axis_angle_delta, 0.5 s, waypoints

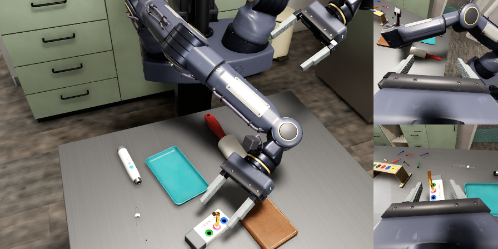R 722 -117 66, 47 -77 -43, -86 -51 -4, 70. L 425 123 262, 17 -84 -52, -92 -33 23, 110. Camera 1110 -258 710, -71 13 -69, 17 99 1

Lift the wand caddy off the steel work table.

right position: 3.1 -4.8 -3.9; rotation: -0.48 0.87 0.13 2.6
left position: 0.0 0.0 0.0; rotation: 0.56 -0.82 -0.07 0.1
